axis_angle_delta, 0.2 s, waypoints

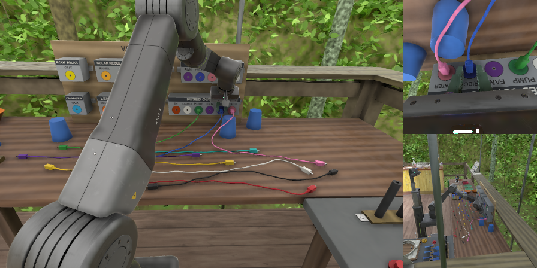R 745 -308 114, 54 -1 -84, 3 100 0, 24. Base. Camera -136 -151 443, 89 -7 -46, -7 -100 2

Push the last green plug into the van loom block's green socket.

position: -1.7 1.3 2.0; rotation: 0.03 0.03 1.00 2.0
base: 0.0 0.0 0.0
